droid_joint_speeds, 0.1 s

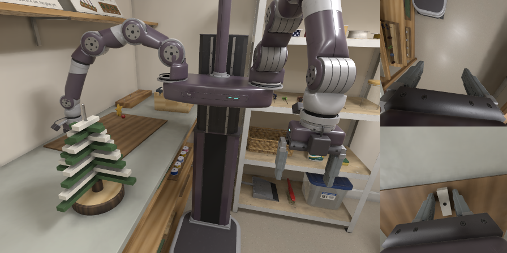R joints 75 63 31 62 1 24 108, 175 -615 26, 0 0 -100, -6 -100 0, 44. L joints 8 35 20 85 0 40 -8, 499 245 239, 0 0 -100, 0 100 0, 94. Torso joints 883. Base. Camera 957 77 531, -90 -19 -39, -21 98 2

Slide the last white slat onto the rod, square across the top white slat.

[0.00, 0.05, 0.00, -0.03, 0.00, -0.01, 0.00, 0.53, 0.00, 0.00, 0.00, 0.00, 0.00, 0.00, 0.00, 0.00, 0.000, 0.000, 0.000, 0.00]
